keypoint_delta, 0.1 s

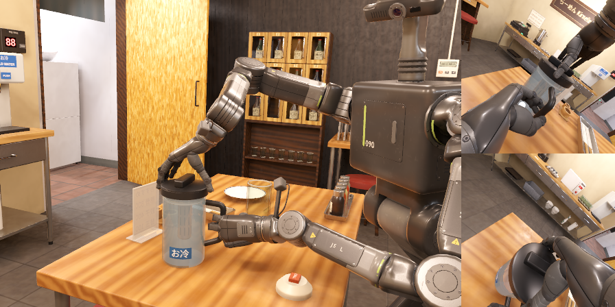R -108 287 955, 3 100 0, -96 3 28, 96, tips 15 -25 116, 22 112 120, 4 111 123, -12 111 119, -28 101 104. L -4 370 949, -33 30 89, 94 0 35, 9, tips 16 -35 124, 25 -59 125, 6 -60 125, -10 -43 56, -22 -42 51. Base. Camera 483, 1 20 98, 100 -4 0

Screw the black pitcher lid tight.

R500500501497500488504500509t500515506i499492503m500497500r500495502l500502499 L500500500490498497508498503t505468485i496515493m499517491r500501500l501500500 B500500500
